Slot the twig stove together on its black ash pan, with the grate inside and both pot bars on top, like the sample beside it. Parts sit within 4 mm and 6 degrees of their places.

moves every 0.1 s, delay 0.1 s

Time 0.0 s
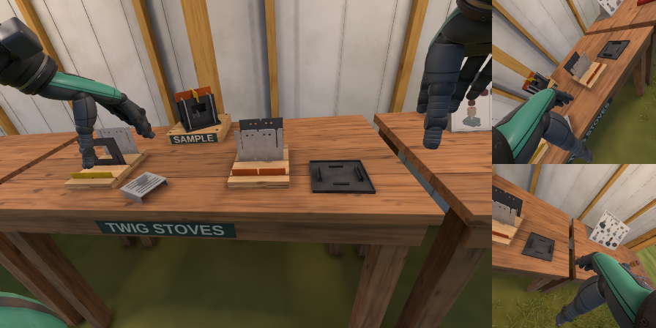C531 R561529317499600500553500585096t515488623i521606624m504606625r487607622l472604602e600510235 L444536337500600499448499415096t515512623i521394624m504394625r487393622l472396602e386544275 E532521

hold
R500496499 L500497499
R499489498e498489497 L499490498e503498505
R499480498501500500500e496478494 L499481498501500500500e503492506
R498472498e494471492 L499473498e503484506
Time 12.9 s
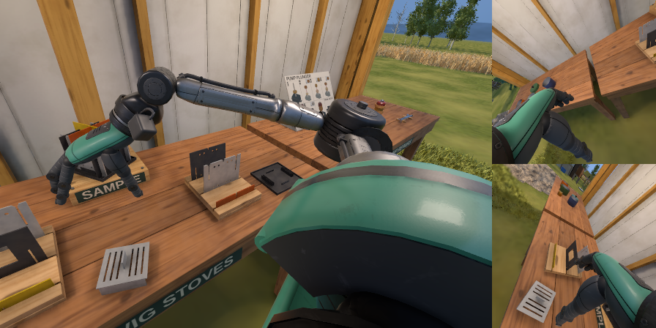C532 R444567326493600498404492472096t515488623i521606624m504606625r487607622l472604602e552535342 L377539171501600500586499449096t515512623i521394624m504394625r487393622l472396602e436552118 E441530

hold
hold
R500500500t500502501i500498501m500498500r500498500l500499501
R500502500t500507501i500493501m500492500r500492500l500495503
R500504500t500511501i500489501m500488500r500488500l500492504
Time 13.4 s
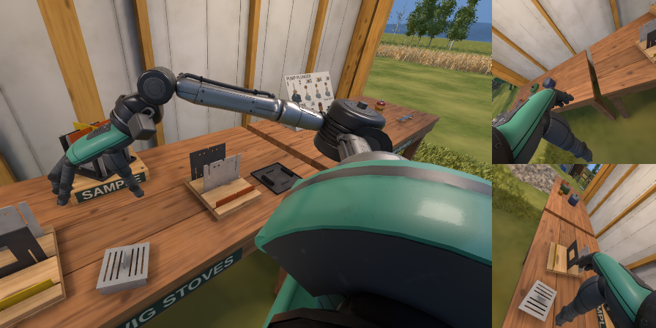C532 R445567326493600498404493472096t515488623i521605624m504606625r487606622l472604602e552535342 L377539171501600500586499449096t515512623i521394624m504394625r487393622l472396602e436552118 E441530

R500506500t500513500i500487500m500488500r500488500l501492504
R500508500t500512500i500489500m500488500r500488500l501492504
R500510500t500512500i500489500m500488500r500488500l500492503
R500512500t500514500i500488500m500488500r500488500l500490502
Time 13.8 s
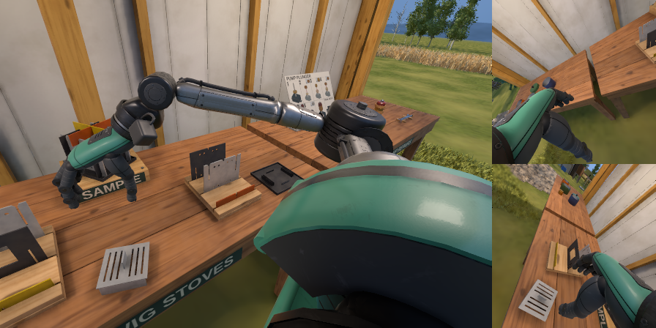C532 R445569326493600498404493472072t515504624i521590625m504591625r488591622l473594607e552536342 L377539171501600500586499449096t515512623i521394624m504394625r487393622l472396602e436552118 E441530

R500514500t500513500i500489500m500488500r500488500l500488501
R500517500t500511500i500488500m500488500r500488500l500488500
R500519500t500509500i500488500m500488500r500488500l500489500
R500520500t500508500i500494500m500495500r500495500l500490500
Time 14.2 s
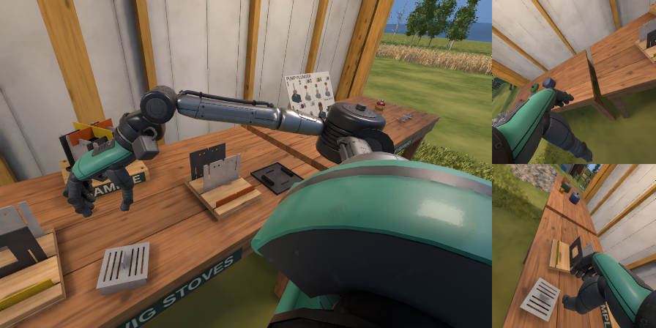C532 R444575326494600498404493472041t515519624i521575626m504575625r488575622l472579609e553537342 L377539171501600500586499449096t515512623i521394624m504394625r487393622l472396602e436552118 E441530

R501521500t500502500i500496500m500495500r500496500l500496500
R501522501t500503500i500498500l500496500
R500522500t500502499i500497499m500498499l500498500
R499522500t501509498i500494499m500498499
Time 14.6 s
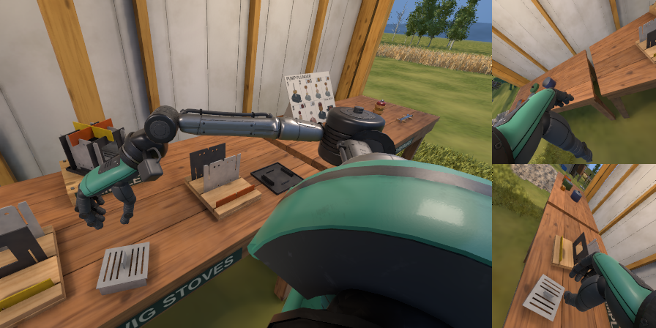C532 R445584327494600498404493472027t515525624i521567626m504567625r488568622l472571609e554538342 L377539171501600500586499449096t515512623i521394624m504394625r487393622l472396602e436552118 E441530

R500522500t500501500i500499500m500499500
R500521500t500505499i500498500m500498500
R500519501t499497501i500503500m500501500
R501518500m500501500
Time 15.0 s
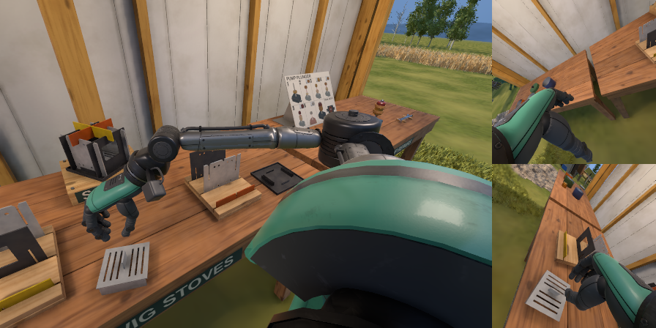C532 R444593327494600498404493472020t515530624i521564625m504565625r488567622l472569609e553540342 L377539171501600500586499449096t515512623i521394624m504394625r487393622l472396602e436552118 E441530

R500516500
R500513500
R500511500
R500509500
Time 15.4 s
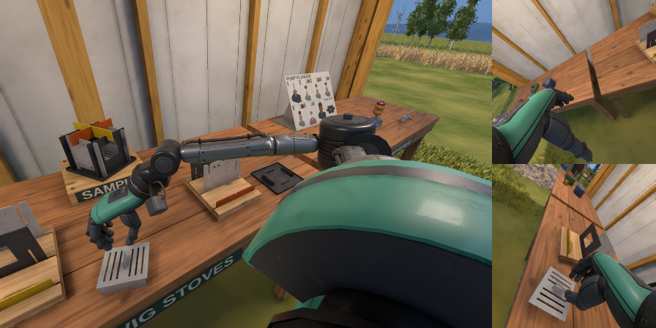C532 R445600327494600498404493472023t515528624i521566625m504566625r488567622l472569609e553541342 L377539171501600500586499449096t515512623i521394624m504394625r487393622l472396602e436552118 E441530

R500507500
R500504500
R500503500
hold
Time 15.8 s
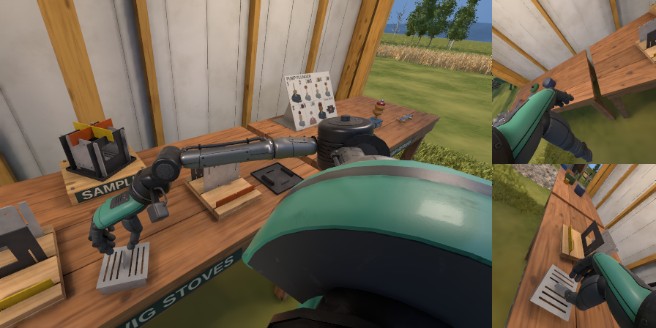C532 R445603327494600498404493472024t515528624i521566625m504566625r488567622l472569609e552542342 L377539171501600500586499449096t515512623i521394624m504394625r487393622l472396602e436552118 E441530

hold
hold
R501508500499501500500t500505500i500497500m500496500r500495500l500494500
R501517500
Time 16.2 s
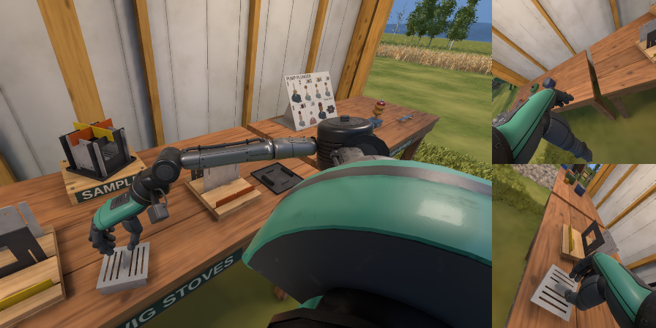C532 R444603327494600498404493472024t515528624i521566625m504566625r488567622l472569609e552542342 L377539171501600500586499449096t515512623i521394624m504394625r487393622l472396602e436552118 E441530

R501522500i500497500m500496500r500495500l500494500
R500520500t500504500i500497500m500496500r500494500l500494500
R500512500t500504500i500497500m500496500r500495500l500494500
Rt500504500i500496500m500496500r500494500l500494500
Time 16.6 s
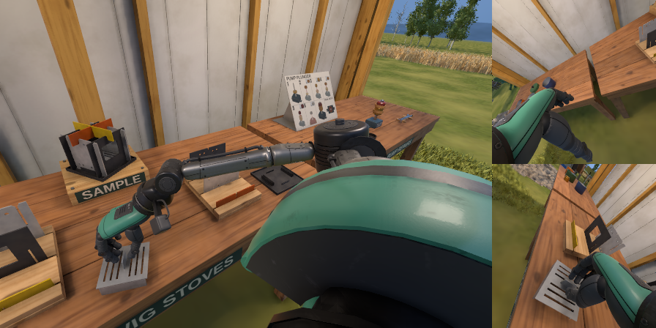C532 R445611327494600498404493473014t515533624i521562625m504561625r488560622l472561610e551544342 L377539171501600500586499449096t515512623i521394624m504394625r487393622l472396602e436552118 E441530

Rt500504500i500496500m500496500r500494500l501494500
Rt500504500i500496500m500496500r500494500
Rt500504500i500496500m500496500
Rt500504500i500496500m500495500
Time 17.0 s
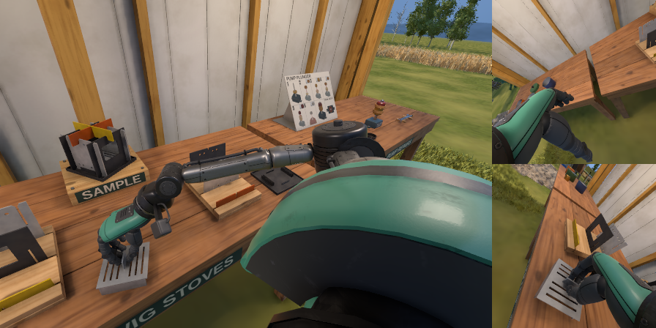C532 R445612327494600498404493473004t515538624i521558625m504556625r487553622l473554610e551545342 L377539171501600500586499449096t515512623i521394624m504394625r487393622l472396602e436552118 E441530

Rt500501500i500496500m500501500
Rt500500499i500495500
Rt501508498i500498499m500497499r500498500l500498500
Rt501515495i499494497m500494498
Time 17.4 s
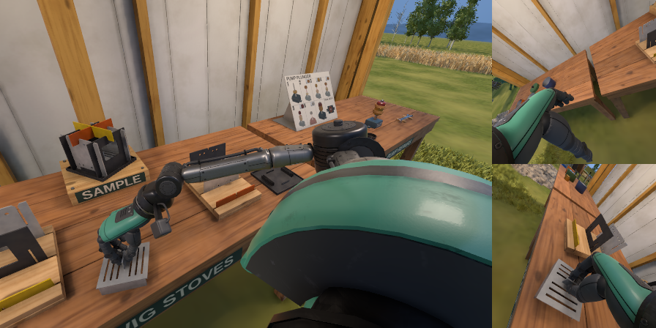C532 R445612327494600498404493473001t515539625i521555626m504556626r488551622l473553610e551545342 L377539171501600500586499449096t515512623i521394624m504394625r487393622l472396602e436552118 E441530

R500499500t502521492i499492496m500493498
R500492500500502500500t502519492i499491496
R501481501500504500500t502518493m501493497
R507467506500513500500i500489496
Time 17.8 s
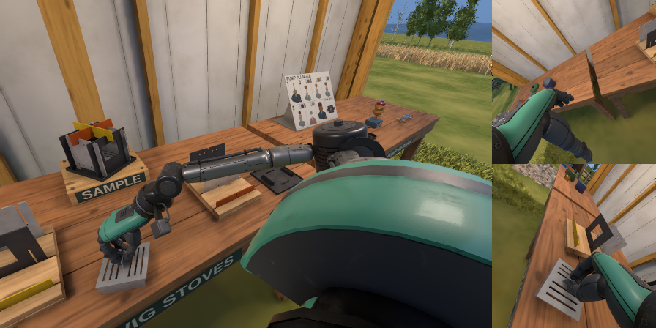C532 R445611327494600498404493474000t515542624i521555625m503554626r488549622l473551610e551544342 L377539171501600500586499449096t515512623i521394624m504394625r487393622l472396602e436552118 E441530

R517459512500522500500
R532463522501529500500
R545473531501532500500e549477479
R553485537500534500500e551479472
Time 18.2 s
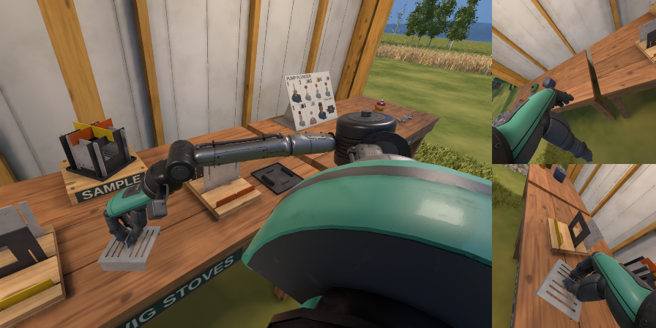C532 R452597332493600500400493501000t516542624i522555626m504554626r488549622l473551610e562537339 L377539171501600500586499449096t515512623i521394624m504394625r487393622l472396602e436552118 E441530

R555493540500534500500e547482468
R555495542500535500500e539482468
R555499542500535500500e533486469
R553497543500535500500
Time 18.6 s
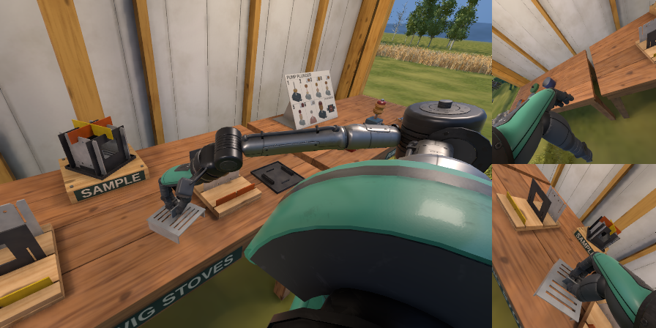C533 R474592348494600504412493548000t516542624i522555626m504554626r488549622l473551610e581528326 L377538171501600500586499449096t515512623i521394624m504394625r487393622l472396602e436551117 E441530

R553499545500535500500
R551498547501535499500
R550498549501535499500
R549498550501535500500e503503496
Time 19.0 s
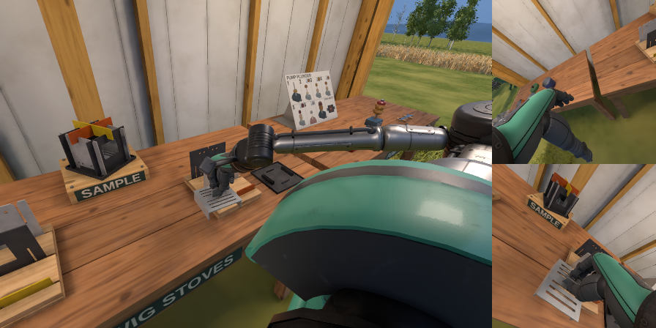C533 R496592366496600507446492584000t516542624i522555626m504554626r488549622l473551610e590524316 L377538171501600500586499449096t515512623i521394624m504394625r487393622l472396602e436551118 E441530

R547498551500535500500e498506503
R545498553500535500500e494506509
R543498554501535499500e489506515
R542497556501535499500e484508520
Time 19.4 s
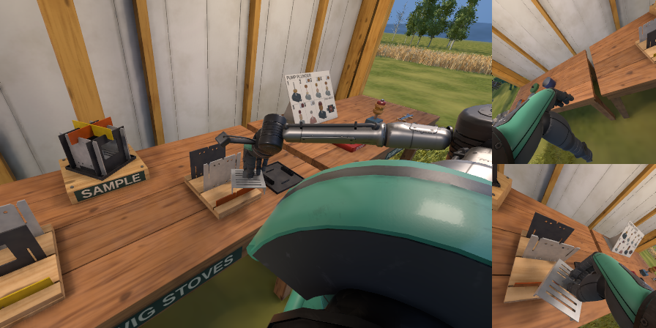C533 R516591387500600509493491599000t516542624i522555626m504554626r488549622l473551610e590526316 L377538171501600500586499449096t515512623i521394624m504394625r487393622l472396602e436551118 E441530

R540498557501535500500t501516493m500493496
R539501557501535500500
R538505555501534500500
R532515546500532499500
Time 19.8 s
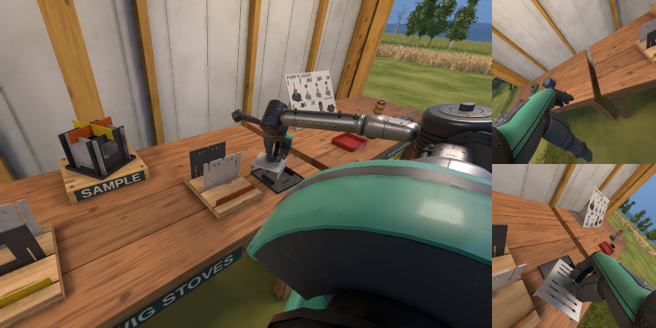C533 R534590410504600509542490590000t516542624i522555626m504554625r488549622l473551610e583529325 L377538171501600500586499449096t515512623i521394624m504394625r487393622l472396602e436551118 E441530

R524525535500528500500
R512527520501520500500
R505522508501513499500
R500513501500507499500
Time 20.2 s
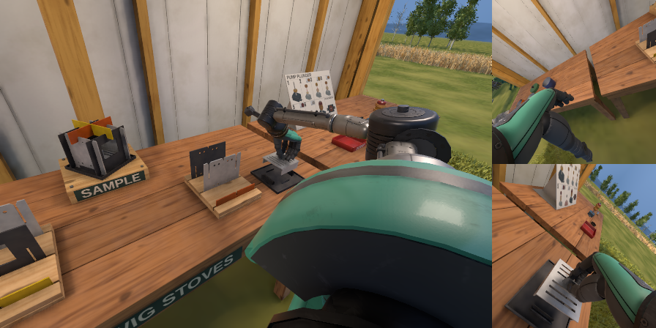C533 R545599425507600507573491568000t516542624i522555626m504554625r488549622l473551610e570534334 L377538171501600500586499449096t515512623i521394624m504394625r487393622l472396602e436551117 E441530

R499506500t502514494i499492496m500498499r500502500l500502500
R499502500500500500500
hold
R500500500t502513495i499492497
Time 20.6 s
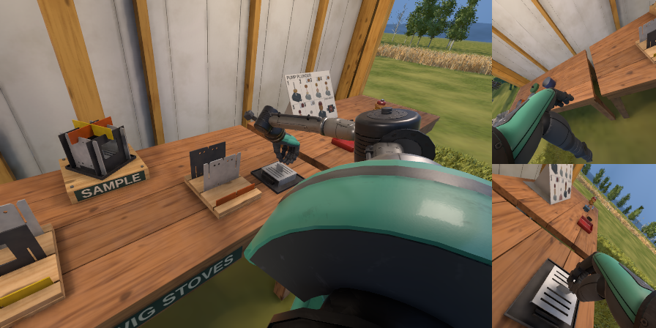C533 R545602426508599506577490563000t515546622i522554625m504551624r488550622l473552610e567536337 L377538171501600500586499449096t515512623i521394624m504394625r487393622l472396602e436551118 E441530

R500497498499502501500t501505497i499497498m500502500r500504500l499504500
R500494497498504503500t500491501i500505500m500509501r500511500l499509500
R500495497t500482502i500511500m500510500l499513500
R500498499499501501500t500482502m500512501r500511500l500510500
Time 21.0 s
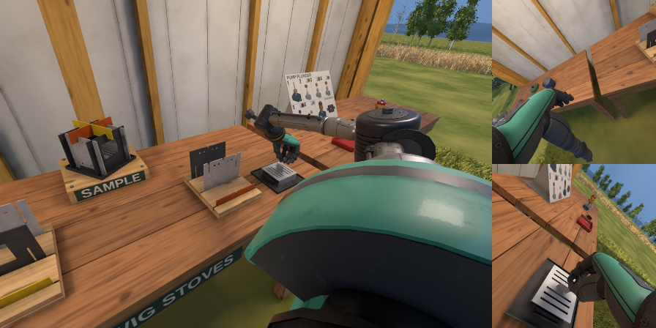C533 R545601425506600505579492561000t515545622i522556625m504554624r488556622l472557610e567536336 L377538171501600500586499449096t515512623i521394624m504394625r487393622l472396602e436551118 E441530

Ri499507501l501507500
hold
R500502500t500505500i499498500m500497500r500496500l500495500
R501509500500501500500i500494500m500495500
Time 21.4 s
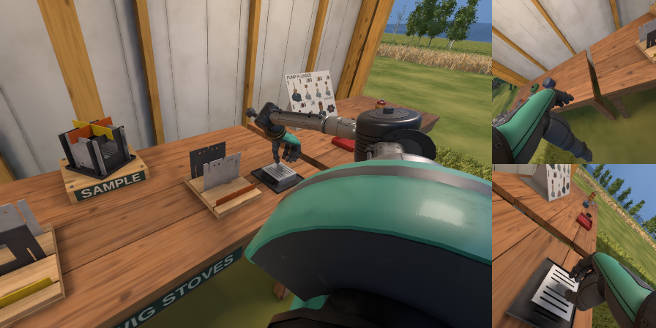C533 R545601425505600504579493560024t515528624i521566626m504566625r487566622l472568610e567535336 L377538171501600500586499449096t515512623i521394624m504394625r487393622l472396602e436551118 E441530

R501516500m500495500r500494500l500494500
R500520500499501500500t500504500i500495500m500495500r500494500l501494500
R500520500t500503500i500494500m500495500r500494500l500494500
R501513500t500503500i500494500m500495500r500494500l500494499
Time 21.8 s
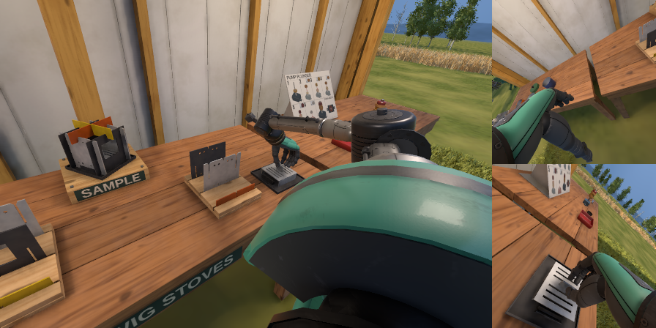C533 R545606425505600504580494559011t515534624i521560626m504560625r487559622l472560610e565537337 L377538171501600500586499449096t515512623i521394624m504394625r487393622l472396602e436551118 E441530

Rt500504500i500494500m500495500r500494500l500495499
R500499499t500504500i500494499m500495500
Rt500504500m500495500
Rt500501500i500498500m500499500r500497500l500498500
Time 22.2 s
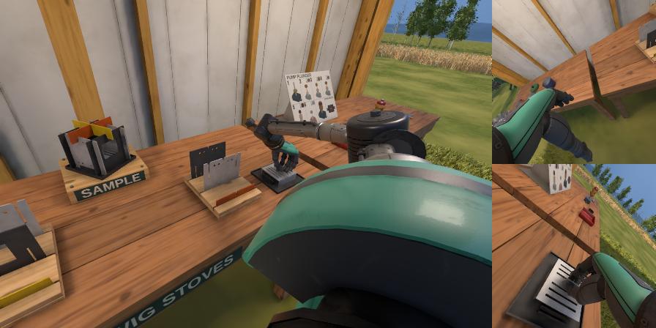C533 R545610425506600503580494559001t515538624i521554626m504554626r487552622l472553609e564537338 L377538171501600500586499449096t515512623i521394624m504394625r487393622l472396602e436551118 E441530

Rt501508497i499495498m500499498r500496500l500496500
Rt502515494i499492497m501497498
Rt502519492i499490495m501496497
R500498500t502517493
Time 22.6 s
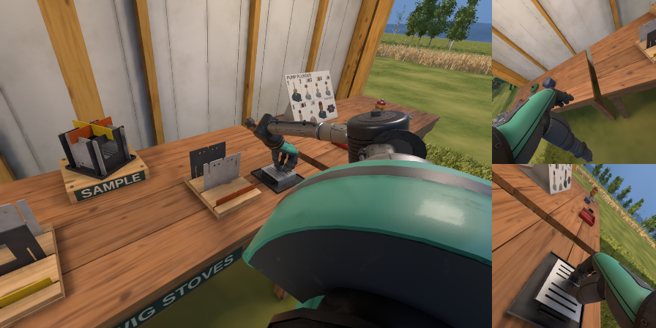C533 R545610424506600503580494559000t515539624i521552626m504553625r487548622l472550609e564537338 L377538171501600500586499449096t515512623i521394624m504394625r487393622l472396602e436551117 E441530

R500491500501499499500i499489496m500494498
R500484500m500494498
R499480500502497498500
R498480500503495498500
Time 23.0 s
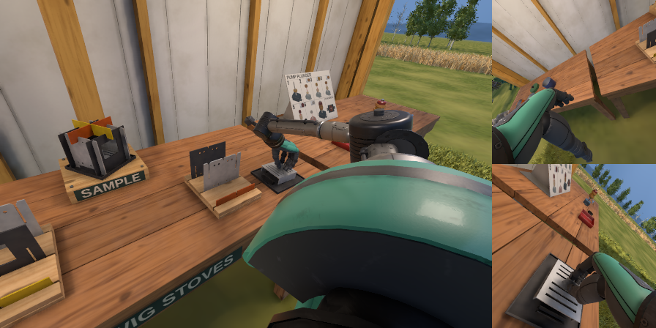C533 R545607424506600504580492560000t515540624i521553626m504553625r487547622l472549609e565537337 L377538171501600500586499449096t515512623i521394624m504394625r487393622l472396602e436551117 E441530

R498486500
R499494499501498500500
hold
R501499500
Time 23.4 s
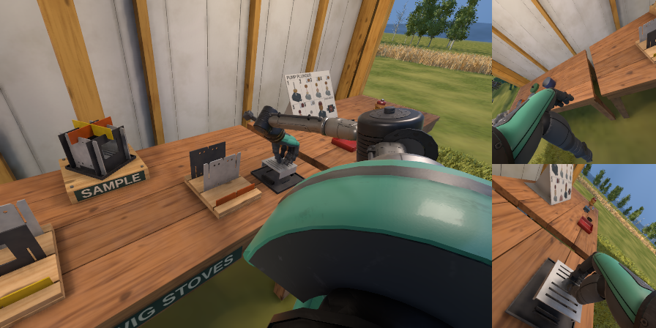C533 R544602425508599507576489564000t515540624i521553626m504553625r487547622l472549609e568535336 L377538171501600500586499449096t515512623i521394624m504394625r487393622l472396602e436551118 E441530

hold
R501501499502501499500
R500504499504501498500
R500508499504501498500
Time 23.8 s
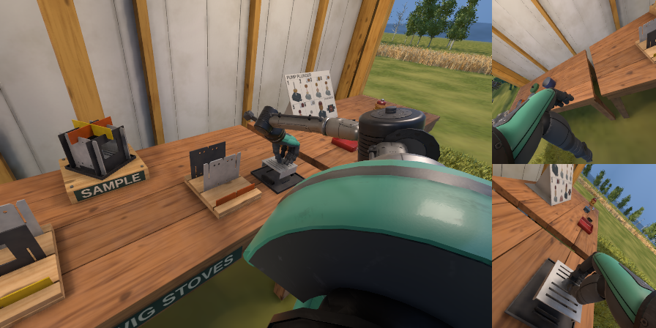C533 R545602425508599508577488563000t515540624i521553626m504553625r487547622l472549609e568535336 L377538171501600500586499449096t515512623i521394624m504394625r487393622l472396602e436551117 E441530

R500511499
R500512499
R500511499
R500509500
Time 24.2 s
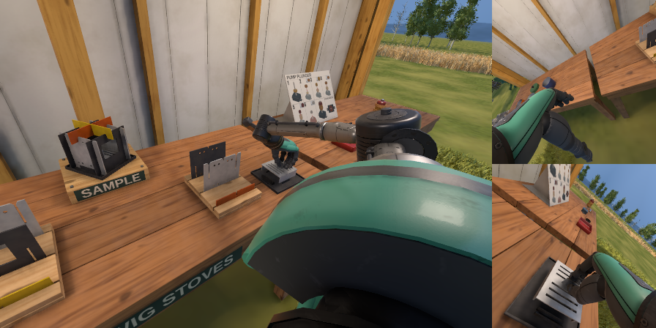C533 R545607425510599512577485562000t515540624i521553626m504553625r487547622l472549609e567536336 L377538171501600500586499449096t515512623i521394624m504394625r487393622l472396602e436551117 E441530

R500507500
R500504500
hold
hold
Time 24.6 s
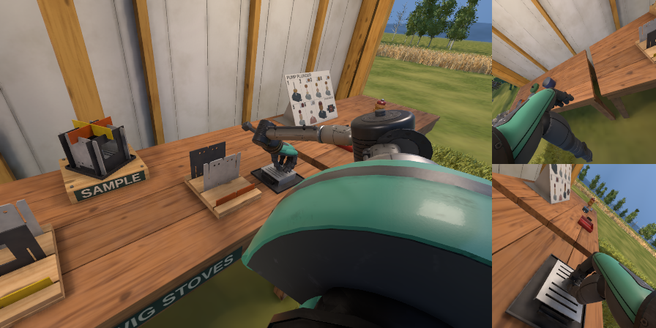C533 R545610425510599512577485562000t515540624i521553626m504553625r487547622l472549609e566537337 L377538171501600500586499449096t515512623i521394624m504394625r487393622l472396602e436551117 E441530

Rt500508498i500494498m500497499
R500499500t500499500i500499500m500499500
R500496500i500501500m500501500r500501500l500501500
R500492500t500499500i499502500m500502500r500502500l500502500
R500481500t500499500i500502500m500503500r500503500l500503500
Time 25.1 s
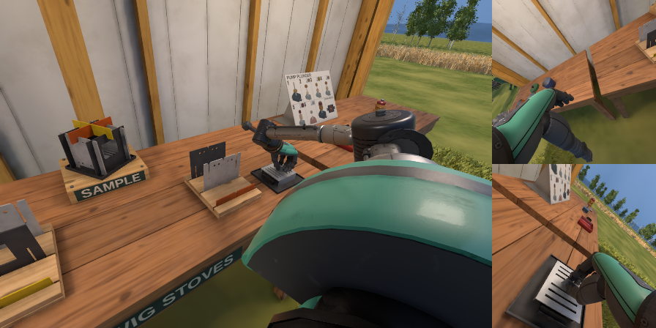C533 R545609425510599512577485562001t515538624i521554626m504554626r487548622l472550609e566537337 L377538171501600500586499449096t515512623i521394624m504394625r487393622l472396602e436551118 E441530

R499468499500498500500t500498500i500503500m500503500r500504500l500504500
R493455495499493500500t500492500i500511500m500509500r500511500l500512500
R484447490499489499500t500490500i500512500m500510500r500515500l500516500
R470451483499487499500t500493500i500508499r500511500
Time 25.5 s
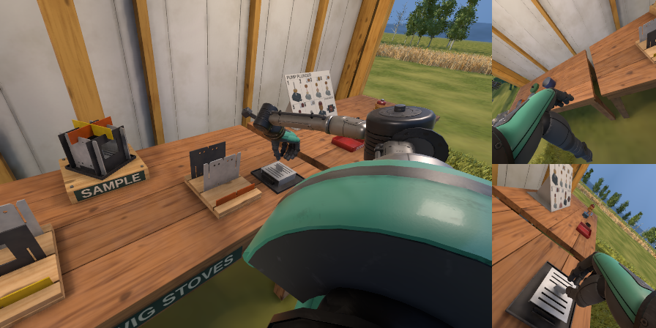C533 R543594423510599511573485567014t515533624i521561626m504561626r487556622l472559609e570534335 L377538171501600500586499449096t515512623i521394624m504394625r487393622l472396602e436551117 E441530

R457461477499486500500r500508500l500507500
R448475472499486500500
R444485470499486500500r500502500
R442493468499485500500
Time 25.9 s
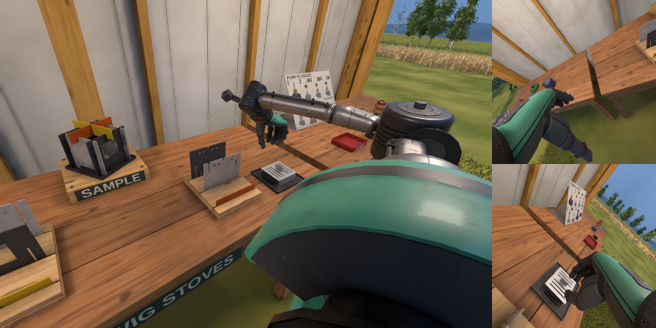C533 R525580414508599512558485580024t515528624i521566625m504566626r487567622l472569609e573531333 L377538171501600500586499449096t515512623i521394624m504394625r487393622l472396602e436551118 E441530

R442497468498485500500
R442499468498486500500
R442499468499486500500
R442499468499486500500
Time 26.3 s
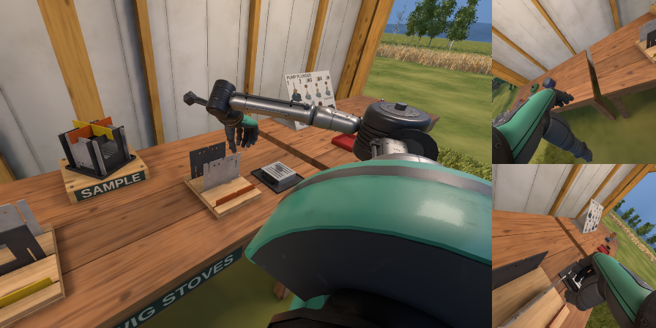C533 R501579401506599512541487590024t515527624i521566625m504566626r487567622l472569609e567533336 L377538171501600500586499449096t515512623i521394624m504394625r487393622l472396602e436551118 E441530

R442499468499485500500e472507513
R442499468498485500500e468503512
R442497468499486500500e465503511
R442498468499486500500e464507509
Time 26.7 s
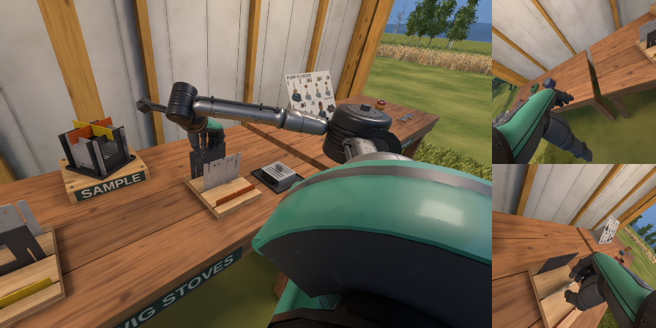C533 R477578388504599512521488597024t515527624i521566625m504566626r487567622l472569609e556536341 L377538171501600500586499449096t515512623i521394624m504394625r487393622l472396602e436551118 E441530

R442499468499486500500e462509507
R442499468498486501500e459505505
R443499468499486501500
R443498468499485500500
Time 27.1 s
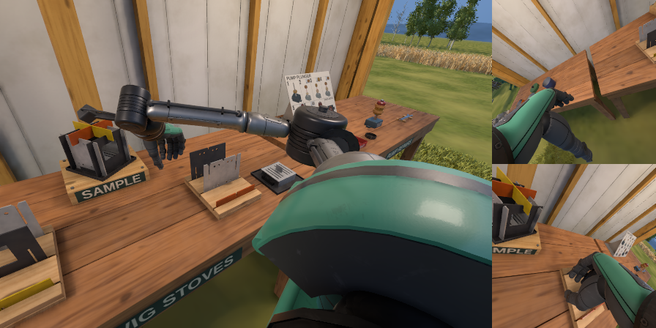C533 R452578374501599510501490599024t515528624i521566625m504566626r487567622l472569609e539539344 L377539171501600500586499449096t515512623i521394624m504394625r487393622l472396602e436552118 E441530

R442498468499485500500
R442498468499486500500
R442498468499486501500e455500492
R442498468499486501500e456498489
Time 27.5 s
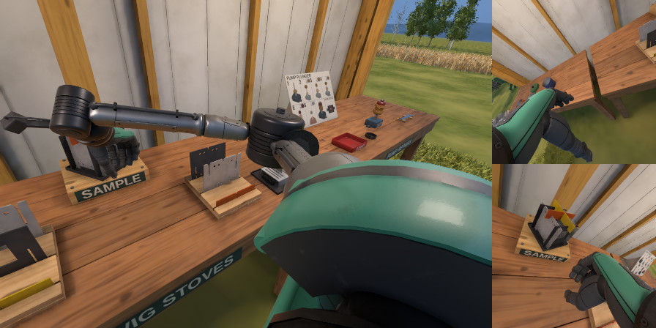C533 R428578361500600509480491598024t515528624i521566625m504566626r487567622l472569609e520541343 L377538171501600500586499449096t515512623i521394624m504394625r487393622l472396602e436552118 E441530

R443499469499485500500e457497486
R443498468499485500500
R443498468499486501500
R442499468499486501500
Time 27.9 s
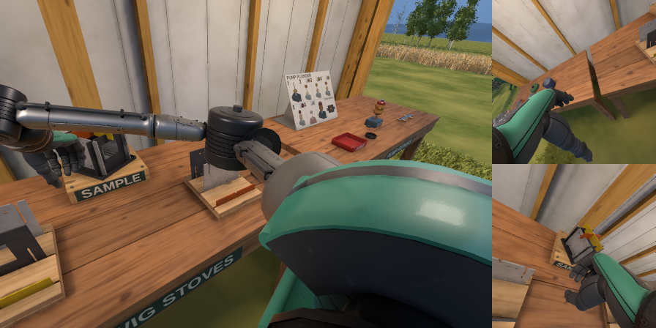C533 R404577348499600507460493591024t515528624i521566625m504566626r487567622l472569609e501540337 L377538171501600500586499449096t515512623i521394624m504394625r487393622l472396602e436551118 E441530

R443500469500486501500
R447505471500487501500
R455510476500488501500
R470514485499491501500
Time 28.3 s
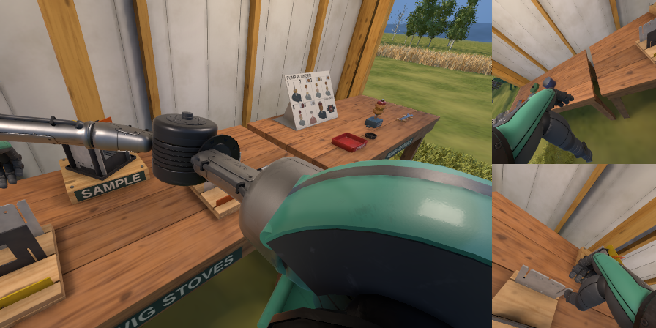C533 R381578335498600506444494582024t515528624i521566625m504566626r487567622l472569609e483540325 L377538171501600500586499449096t515512623i521394624m504394625r487393622l472396602e436551118 E441530

R485514493500494501500e492502491
R496509499
R500503501
hold
